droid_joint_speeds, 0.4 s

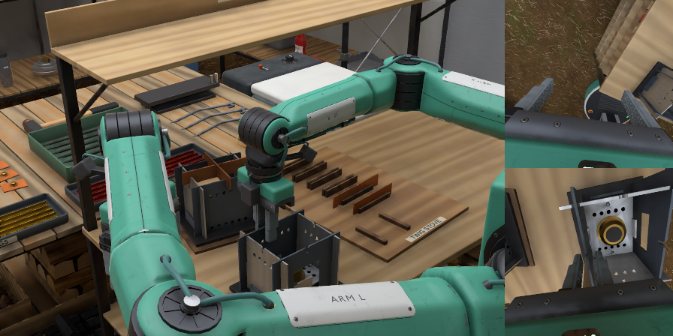R joints 92 11 -89 89 -88 91 4, 570 51 121, 0 0 -100, -96 29 0, 20. L joints 111 58 -98 99 -78 97 -138, 579 349 225, 0 0 -100, 0 -100 0, 110. Torso joints 528. Base. Camera -44 914 820, 53 -71 -47, -81 -59 -2

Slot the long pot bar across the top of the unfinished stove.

[0.14, 0.07, 0.11, 0.02, 0.13, 0.14, -0.04, 0.82, 0.00, 0.00, 0.00, 0.00, 0.00, 0.00, 0.00, 0.00, 0.000, 0.000, 0.000, 0.000]
